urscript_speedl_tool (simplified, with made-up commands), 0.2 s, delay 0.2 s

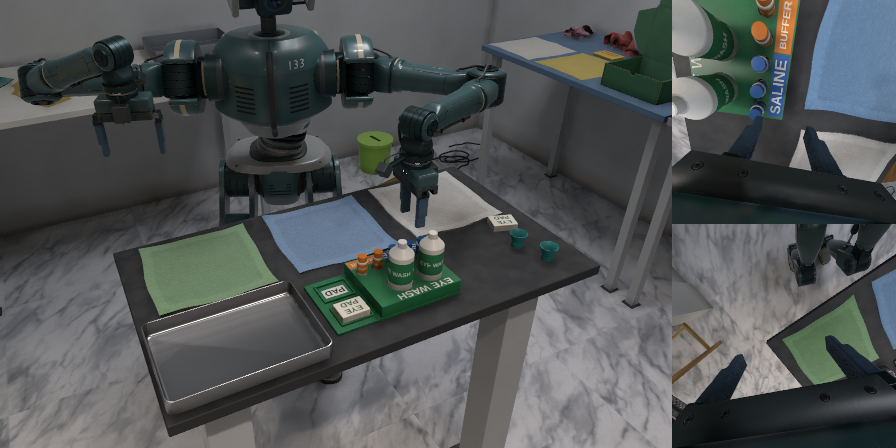R -445 549 1172, 1 100 1, 100 -1 8, 110. L 159 665 1079, 1 100 0, -37 0 93, 57. Base. Camera 1575, 0 54 84, 100 1 0

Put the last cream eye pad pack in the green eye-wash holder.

right: speedl(in_tool([0.000, 0.000, 0.000, 0.00, 0.00, 0.00]), a=5)
right: rq_move(0)
left: speedl(in_tool([-0.165, 0.016, 0.019, 0.00, 0.00, 0.14]), a=5)
left: rq_move(123)
set_base([0.000, 0.000, 0.00])
